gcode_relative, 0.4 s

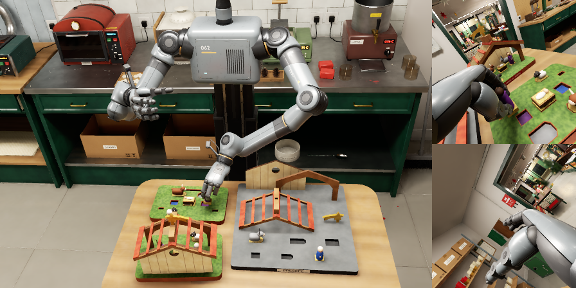R 614 -106 603, 12 98 17, 98 -15 13, 96, tips 17 -13 122, 29 106 123, 6 107 125, -18 107 121. L 489 -33 91, 16 -28 -95, -97 14 -21, 16, tips 17 -28 124, 25 -61 125, 6 -60 124, -14 -43 56. Base. Camera 1660 284 1251, -78 -18 -60, -17 98 -7

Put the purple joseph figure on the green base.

T2 G91 G1 X-11.7 Y-11.8 Z-10.7 A0.0 B0.0 C0.0 S1.1
